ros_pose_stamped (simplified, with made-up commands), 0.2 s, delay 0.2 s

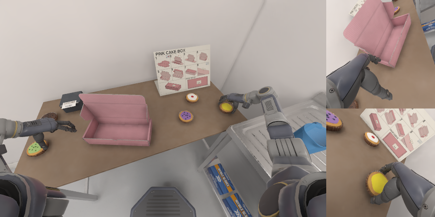R 625 -423 25, 5 3 -100, 81 58 6, 84, tips 15 -2 125, 23 97 127, 6 96 125, -10 40 59, -21 40 53. L 352 462 134, 0 0 -100, -74 67 0, 96, tips 15 12 123, 24 -106 124, 6 -106 125, -10 -40 67, -22 -39 59. Base. Head 0 50. Camera 110 0 630, 64 0 -77, 0 -100 0
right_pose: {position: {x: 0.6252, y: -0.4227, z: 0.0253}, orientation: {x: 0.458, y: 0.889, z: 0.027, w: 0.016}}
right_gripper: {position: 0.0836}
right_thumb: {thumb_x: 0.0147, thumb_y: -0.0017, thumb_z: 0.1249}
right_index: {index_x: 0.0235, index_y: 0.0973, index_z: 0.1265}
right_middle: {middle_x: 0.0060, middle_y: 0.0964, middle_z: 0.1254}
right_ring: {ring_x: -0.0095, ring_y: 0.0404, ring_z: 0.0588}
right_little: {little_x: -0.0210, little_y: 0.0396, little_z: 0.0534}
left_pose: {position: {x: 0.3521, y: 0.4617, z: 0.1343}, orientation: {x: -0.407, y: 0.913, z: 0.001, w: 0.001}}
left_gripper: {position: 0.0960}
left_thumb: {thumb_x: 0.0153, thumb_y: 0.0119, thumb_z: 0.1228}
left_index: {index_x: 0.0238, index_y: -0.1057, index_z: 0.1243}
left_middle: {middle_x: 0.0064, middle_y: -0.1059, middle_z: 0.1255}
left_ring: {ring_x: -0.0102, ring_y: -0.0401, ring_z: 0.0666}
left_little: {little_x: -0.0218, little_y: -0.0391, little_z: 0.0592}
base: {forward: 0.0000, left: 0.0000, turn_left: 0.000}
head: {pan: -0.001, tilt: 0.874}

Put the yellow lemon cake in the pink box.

right_pose: {position: {x: 0.6243, y: -0.4231, z: 0.0890}, orientation: {x: 0.458, y: 0.889, z: 0.027, w: 0.016}}
right_gripper: {position: 0.0675}
right_thumb: {thumb_x: 0.0142, thumb_y: 0.0052, thumb_z: 0.1258}
right_index: {index_x: 0.0235, index_y: 0.0958, index_z: 0.1268}
right_middle: {middle_x: 0.0060, middle_y: 0.0909, middle_z: 0.1254}
right_ring: {ring_x: -0.0104, ring_y: 0.0411, ring_z: 0.0572}
right_little: {little_x: -0.0210, little_y: 0.0406, little_z: 0.0514}
left_pose: {position: {x: 0.3521, y: 0.4618, z: 0.1342}, orientation: {x: -0.407, y: 0.913, z: 0.000, w: 0.000}}
left_thumb: {thumb_x: 0.0152, thumb_y: 0.0122, thumb_z: 0.1237}
left_index: {index_x: 0.0238, index_y: -0.1055, index_z: 0.1244}
left_middle: {middle_x: 0.0065, middle_y: -0.1060, middle_z: 0.1255}
left_ring: {ring_x: -0.0103, ring_y: -0.0401, ring_z: 0.0664}
left_little: {little_x: -0.0212, little_y: -0.0394, little_z: 0.0589}
base: {forward: 0.0000, left: 0.0002, turn_left: 0.000}
head: {pan: 0.001, tilt: 0.874}
